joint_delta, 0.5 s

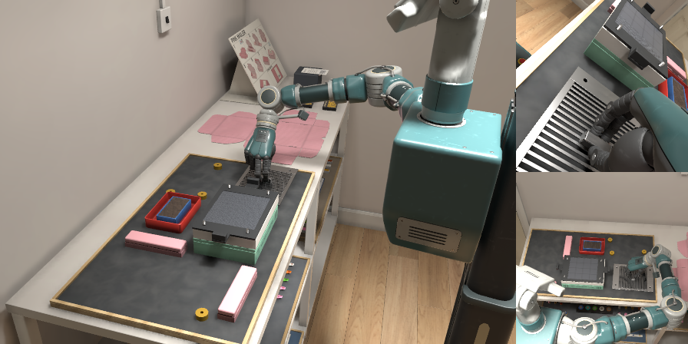R joints 78 64 -92 77 125 -76 -92, 508 -311 43, -1 0 -100, -11 99 0, 9, tips 16 36 123, 24 60 125, 6 60 124, -10 42 58, -21 41 52. Torso joints 649. Base. Camera 21 855 743, 35 -81 -48, -91 -41 2

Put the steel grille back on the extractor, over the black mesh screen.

R513507507509498485515491t501516494i498491497m499492496r500501499l500500500 B500500500
